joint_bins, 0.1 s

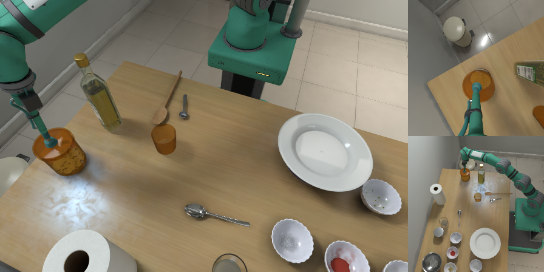R joints 29 53 6 49 -20 74 -121, 738 -369 117, 15 -7 -99, -94 31 -16, 0. Torso joints 505. Camera 922 152 698, -53 -19 -83, -37 93 2

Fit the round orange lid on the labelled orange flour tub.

128 128 128 128 128 128 128 255 128
